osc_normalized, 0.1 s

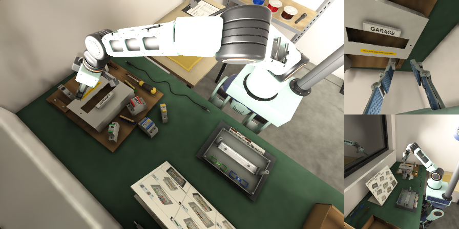R 533 -543 186, 36 -43 -83, 81 59 4, 50. Base. Camera 606 -60 755, -36 -23 -91, -63 77 6

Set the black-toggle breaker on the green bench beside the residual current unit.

[0.028, -0.152, -0.034, -0.080, -0.030, -0.116, 0.28, 0.000, 0.000, 0.000]
